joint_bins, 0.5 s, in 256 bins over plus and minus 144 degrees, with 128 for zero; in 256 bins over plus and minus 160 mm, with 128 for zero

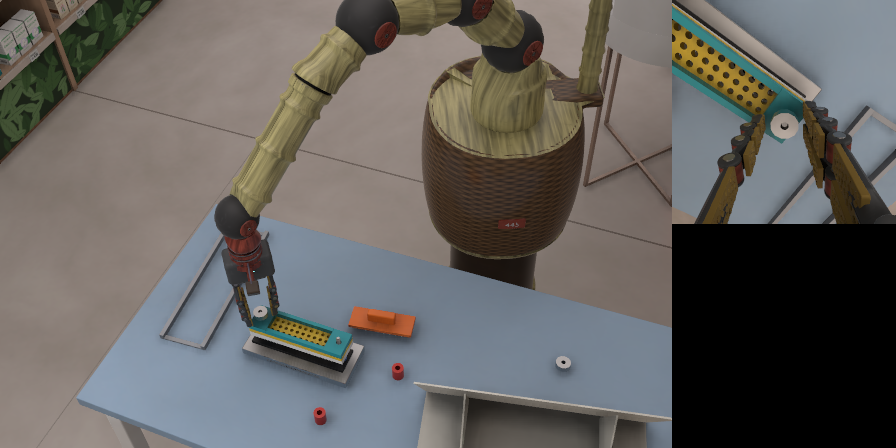R joints 53 40 28 67 0 45 113, 442 -555 110, -1 1 -100, 24 -97 -1, 42. Torso joints 409. Base. Camera 1523 -297 1489, -69 -5 -72, 1 100 -8

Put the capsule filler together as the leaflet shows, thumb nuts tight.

128 128 128 128 128 128 75 81 128 128 128 128
